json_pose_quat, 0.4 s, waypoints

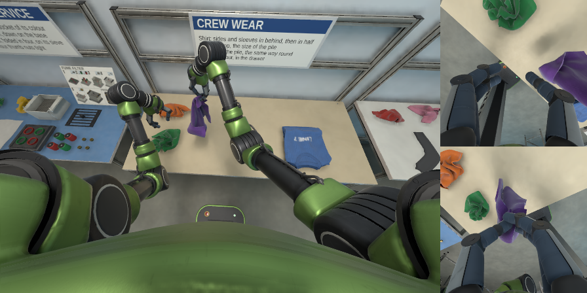R 632 124 1293, 0 0 -100, -38 -93 0, 0, tips 0 -10 141, 12 -8 142, -12 5 146. L 537 324 1207, 0 0 -100, 64 -77 0, 41, tips 0 29 146, 12 -28 146, -12 -29 146. Base. Head 3 63. Camera 99 6 1820, 45 2 -89, 5 -100 0
{"right": {"position": [0.632, 0.124, 1.293], "rotation": [0.001, -0.981, 0.193, 0.000], "gripper": 0.000, "thumb": [0.000, -0.010, 0.141], "index": [0.012, -0.008, 0.142], "middle": [-0.012, 0.005, 0.146]}, "left": {"position": [0.537, 0.324, 1.207], "rotation": [0.000, 0.940, 0.340, -0.002], "gripper": 0.041, "thumb": [0.000, 0.029, 0.146], "index": [0.012, -0.028, 0.146], "middle": [-0.012, -0.029, 0.146]}, "base": [0.000, 0.000, 0.000], "head": [0.051, 1.099]}

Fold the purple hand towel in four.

{"right": {"position": [0.632, 0.123, 1.290], "thumb": [0.000, 0.012, 0.128], "index": [0.012, -0.023, 0.131], "middle": [-0.012, -0.020, 0.131]}, "left": {"position": [0.537, 0.323, 1.205]}}
